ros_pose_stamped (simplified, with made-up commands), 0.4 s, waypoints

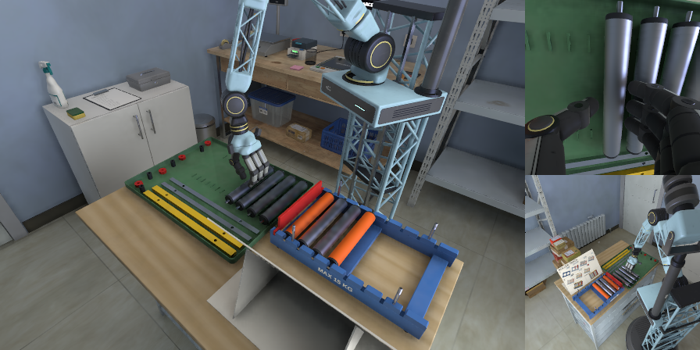R 578 99 53, -9 16 -98, -47 86 19, 40, tips 0 -32 175, 30 30 178, 0 31 178, -30 31 178. Base. Camera 860 931 715, -30 -74 -60, -93 38 0
pose: {position: {x: 0.5775, y: 0.0987, z: 0.0530}, orientation: {x: 0.244, y: -0.965, z: -0.092, w: 0.025}}
gripper: {position: 0.0396}
thumb: {thumb_x: 0.0000, thumb_y: -0.0322, thumb_z: 0.1752}
index: {index_x: 0.0303, index_y: 0.0302, index_z: 0.1780}
middle: {middle_x: 0.0000, middle_y: 0.0307, middle_z: 0.1778}
ring: {ring_x: -0.0303, ring_y: 0.0309, ring_z: 0.1777}
base: {forward: 0.0000, left: 0.0000, turn_left: 0.000}

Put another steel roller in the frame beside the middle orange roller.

pose: {position: {x: 0.5772, y: 0.0981, z: 0.0342}, orientation: {x: 0.244, y: -0.965, z: -0.092, w: 0.024}}
gripper: {position: 0.0398}
thumb: {thumb_x: 0.0000, thumb_y: -0.0323, thumb_z: 0.1751}
index: {index_x: 0.0303, index_y: 0.0301, index_z: 0.1780}
middle: {middle_x: 0.0000, middle_y: 0.0314, middle_z: 0.1778}
ring: {ring_x: -0.0303, ring_y: 0.0315, ring_z: 0.1777}
base: {forward: -0.0001, left: 0.0000, turn_left: 0.000}
